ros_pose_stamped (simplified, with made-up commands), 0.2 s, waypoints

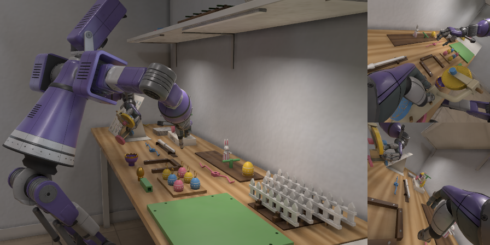R 399 -273 137, 35 24 -91, 74 53 42, 65, tips 15 7 124, 24 87 125, 6 87 125, -10 40 66. L 373 93 164, -81 -20 -55, -45 81 38, 2, tips 16 -40 124, 21 -58 127, 4 -55 125, -12 -52 121. Base. Camera -693 -1308 476, 72 68 -17, 69 -73 0
right_pose: {position: {x: 0.3991, y: -0.2725, z: 0.1374}, orientation: {x: 0.448, y: 0.867, z: 0.190, w: 0.102}}
right_gripper: {position: 0.0649}
right_thumb: {thumb_x: 0.0149, thumb_y: 0.0070, thumb_z: 0.1245}
right_index: {index_x: 0.0237, index_y: 0.0868, index_z: 0.1255}
right_middle: {middle_x: 0.0064, middle_y: 0.0869, middle_z: 0.1255}
right_ring: {ring_x: -0.0100, ring_y: 0.0399, ring_z: 0.0658}
left_pose: {position: {x: 0.3731, y: 0.0927, z: 0.1641}, orientation: {x: 0.306, y: -0.827, z: -0.055, w: 0.469}}
left_gripper: {position: 0.0017}
left_thumb: {thumb_x: 0.0163, thumb_y: -0.0396, thumb_z: 0.1236}
left_index: {index_x: 0.0210, index_y: -0.0580, index_z: 0.1273}
left_middle: {middle_x: 0.0037, middle_y: -0.0547, middle_z: 0.1253}
left_ring: {ring_x: -0.0124, ring_y: -0.0520, ring_z: 0.1213}
base: {forward: 0.0000, left: 0.0000, turn_left: 0.000}

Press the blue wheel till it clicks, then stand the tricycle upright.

right_pose: {position: {x: 0.3992, y: -0.2725, z: 0.1374}, orientation: {x: 0.447, y: 0.869, z: 0.186, w: 0.101}}
right_gripper: {position: 0.0647}
right_thumb: {thumb_x: 0.0148, thumb_y: 0.0073, thumb_z: 0.1245}
right_index: {index_x: 0.0236, index_y: 0.0874, index_z: 0.1255}
right_middle: {middle_x: 0.0064, middle_y: 0.0872, middle_z: 0.1255}
right_ring: {ring_x: -0.0100, ring_y: 0.0401, ring_z: 0.0655}
left_pose: {position: {x: 0.3792, y: 0.0726, z: 0.1558}, orientation: {x: 0.417, y: -0.737, z: -0.079, w: 0.526}}
left_gripper: {position: 0.0000}
left_thumb: {thumb_x: 0.0153, thumb_y: -0.0644, thumb_z: 0.1120}
left_index: {index_x: 0.0202, index_y: -0.0438, index_z: 0.1224}
left_middle: {middle_x: 0.0049, middle_y: -0.0477, middle_z: 0.1214}
left_ring: {ring_x: -0.0120, ring_y: -0.0488, ring_z: 0.1204}
base: {forward: -0.0002, left: -0.0001, turn_left: 0.000}
